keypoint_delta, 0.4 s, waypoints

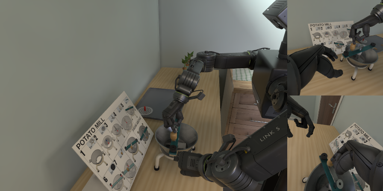R 87 455 547, 10 97 -24, -93 0 -38, 0, tips 18 37 67, 15 39 104, 5 37 63, -8 34 56, -19 32 50. L 119 463 407, 21 77 61, 94 1 -34, 37, tips 12 -15 104, 20 -64 105, 5 -64 106, -8 -34 56, -18 -32 50. Base. Camera 1498, -3 47 88, 100 7 0

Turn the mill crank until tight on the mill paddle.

R459506530500500501500500501t501501501i500502501m500500500r500500500l500500500 L499500500505501498497501502t500500500i500500501r500500500l500500499 B500500500
